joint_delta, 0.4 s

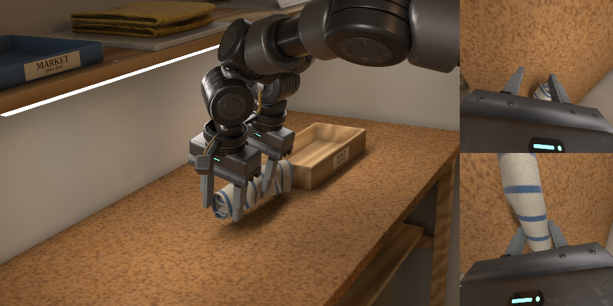R joints 103 -2 -122 63 -66 11 87, 667 -81 77, 23 -9 -97, 91 -33 24, 46. L joints 108 11 -127 68 -49 28 -135, 676 127 111, 13 -20 -97, 92 -33 19, 50. Torso joints 666. Base. Camera 407 1096 560, 24 -91 -33, -97 -24 -4

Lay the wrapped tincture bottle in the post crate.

R572608546674458453539490 L500499500499500500500500 B500500500
